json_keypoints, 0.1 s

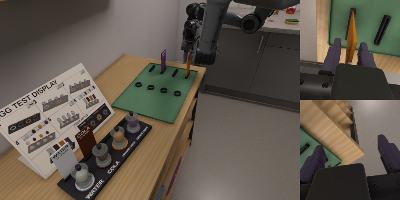R 523 -148 152, 0 0 -100, 0 -100 0, 94. L 385 -4 113, 0 0 -100, 86 51 0, 32. Base. Camera -367 797 680, 65 -43 -63, -58 -81 -4
{"right": {"points": [522.7, -147.5, 272.3, 522.7, -90.5, 152.3, 522.7, -204.5, 152.4]}, "left": {"points": [385.2, -4.3, 233.4, 407.6, 8.9, 113.3, 362.5, -17.6, 113.4]}, "base": [0.0, 0.0, 0.000]}

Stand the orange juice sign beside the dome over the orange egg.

{"right": {"points": [522.8, -147.8, 272.5, 522.8, -90.8, 152.5, 522.8, -204.8, 152.5]}, "left": {"points": [385.2, -4.2, 231.4, 393.8, 0.8, 111.3, 376.3, -9.5, 111.4]}, "base": [-0.2, 0.1, 0.000]}
